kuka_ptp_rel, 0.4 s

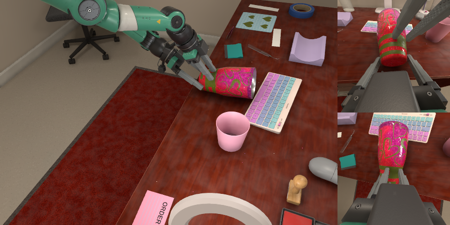R joints -36 40 34 -11 -45 51, 467 103 93, 47 18 -86, -10 -96 -26, 26. L joints -3 5 51 116 -11 -114, 439 131 36, 85 -23 -48, -19 -97 13, 76. Torso joints 446. Base. Camera 538 -651 675, -21 67 -71, 97 23 -7

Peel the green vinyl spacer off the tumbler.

R: PTP_REL {A1 0.84, A2 -2.81, A3 5.43, A4 1.54, A5 -1.85, A6 -2.01}
R: GRIP(25.7)
L: PTP_REL {A1 0.07, A2 0.00, A3 0.01, A4 -0.21, A5 -0.04, A6 0.16}
L: GRIP(66.6)
